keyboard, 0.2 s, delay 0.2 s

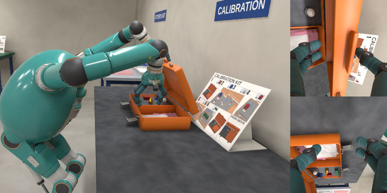R 34 266 941, -7 94 34, -98 0 -20, 66, tips 0 -42 145, 12 40 147, -12 41 147. L 105 142 1275, 65 75 13, 73 -66 16, 63, tips 0 39 145, 12 -41 147, -12 -41 146. Base. Camera 441, 2 25 97, 100 -7 0

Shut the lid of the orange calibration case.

L> a28 f20 s6 z3 thumb 0 2 0
